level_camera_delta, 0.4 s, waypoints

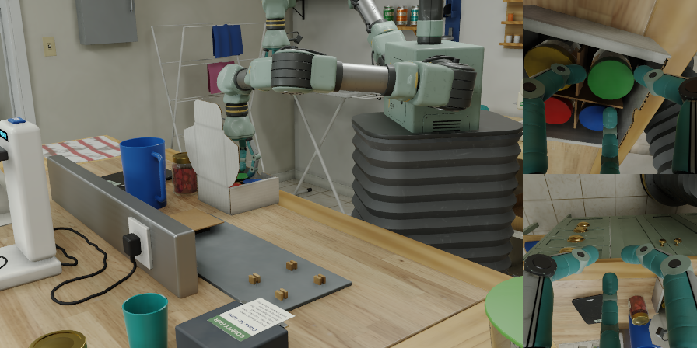R 42 233 1915, 0 100 0, 6 0 -100, 28, tips 0 -22 146, 19 11 146, -19 11 146. L -71 433 1547, 1 100 -1, 17 1 99, 57, tips 0 37 146, 32 -18 147, -32 -18 147. Base. Camera 508, -1 28 96, 100 3 0

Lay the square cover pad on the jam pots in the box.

R501500500500500500501t500500500i500500500m500500500 L540437455501508501542t500522500i518489500m482489500 B500500500
